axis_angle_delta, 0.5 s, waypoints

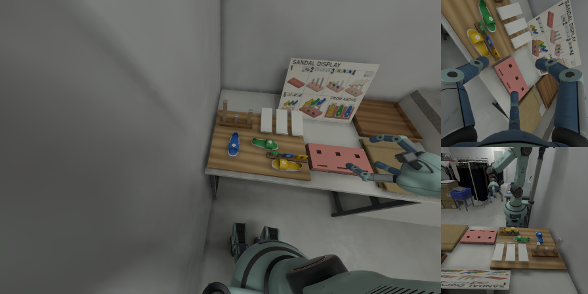R 286 -177 1095, 73 19 -66, 49 -82 29, 86, tips 0 -56 147, 42 24 147, -42 24 147. Base. Camera 42 219 1465, 52 7 -85, 13 -99 0

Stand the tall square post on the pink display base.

gripper: 6.4; thumb: 0.0 1.2 0.0; index: -0.9 -0.5 0.0; middle: 0.9 -0.5 0.0
base: 0.0 0.0 0.0
